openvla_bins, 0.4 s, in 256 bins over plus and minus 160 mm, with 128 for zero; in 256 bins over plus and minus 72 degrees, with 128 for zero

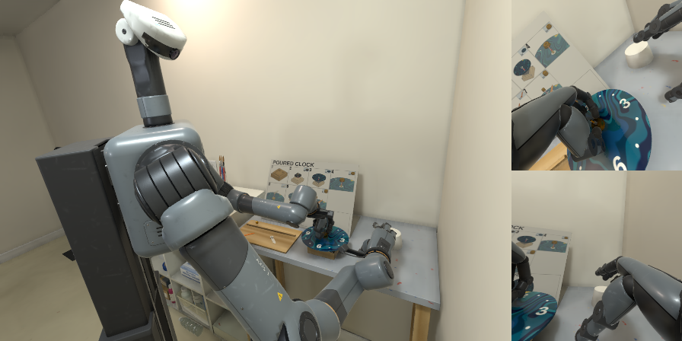R 386 235 828, 13 31 94, 64 -75 16, 96, tips 17 -13 122, 29 104 124, 6 107 125, -18 107 121. L 255 242 915, 12 95 29, -61 31 -73, 6, tips 17 -30 107, 25 -62 108, 6 -44 70, -13 -40 62. Base. Camera 592, -11 -95 -30

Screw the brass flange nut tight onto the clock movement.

128 128 128 128 128 128 255 128 128 128 128 128 128 128 128 128 128 128 128 130 128 128 138 207 153 0 128 128 128 128 128 128 128 128 126 128 128 126 128 128 128
